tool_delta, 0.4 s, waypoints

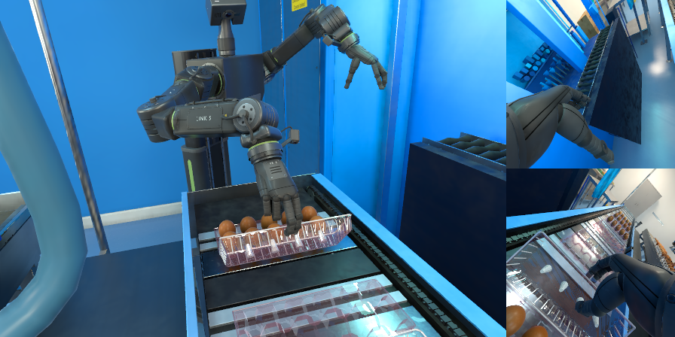R 38 307 514, -1 100 3, 33 4 -94, 42, tips 13 12 105, 20 67 106, 5 66 106, -9 34 56, -18 33 50. L 316 131 956, 0 100 0, -85 0 53, 81, tips 13 10 103, 18 -89 104, 3 -90 105, -11 -90 102, -24 -88 86. Camera 420, -2 36 93, 100 7 0

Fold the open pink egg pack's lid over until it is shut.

R505430471493500489499t500500500i500500500m500500500r500500500l500500499 L500500500500500500500
